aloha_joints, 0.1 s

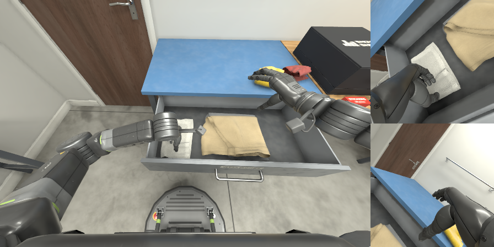R joints -48 90 50 135 22 -24 67, 483 -260 283, 57 24 -79, 72 31 62, 96, tips 15 -13 123, 21 105 124, 4 106 125, -13 106 122, -28 104 102. L joints 59 24 -70 123 40 -107 79, 363 36 84, -32 1 -95, -95 3 32, 26, tips 15 -26 124, 21 -67 125, 4 -68 125, -12 -68 121, -28 -70 109. Torso joints 187. Base. Head 0 48. Camera 146 -2 598, 54 0 -84, 0 -100 0
[1.031, 0.421, -1.215, 2.155, 0.701, -1.873, 1.378, 0.27, 0.015, -0.026, 0.124, 0.021, -0.067, 0.125, 0.004, -0.068, 0.125, -0.012, -0.068, 0.121, -0.028, -0.070, 0.109, -0.836, 1.574, 0.880, 2.354, 0.385, -0.423, 1.172, 1.00, 0.015, -0.013, 0.123, 0.021, 0.105, 0.124, 0.004, 0.106, 0.125, -0.013, 0.106, 0.122, -0.028, 0.104, 0.102, 0.187, 0.000, 0.000, 0.000, -0.002, 0.838]

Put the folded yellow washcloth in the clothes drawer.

[1.127, 0.426, -1.262, 2.160, 0.734, -1.854, 1.425, 0.27, 0.015, -0.027, 0.124, 0.021, -0.068, 0.125, 0.004, -0.068, 0.125, -0.012, -0.067, 0.121, -0.028, -0.070, 0.109, -0.836, 1.574, 0.880, 2.354, 0.384, -0.423, 1.172, 1.00, 0.015, -0.012, 0.122, 0.021, 0.106, 0.124, 0.004, 0.106, 0.125, -0.013, 0.106, 0.122, -0.028, 0.104, 0.103, 0.187, 0.000, 0.000, -0.001, -0.002, 0.838]
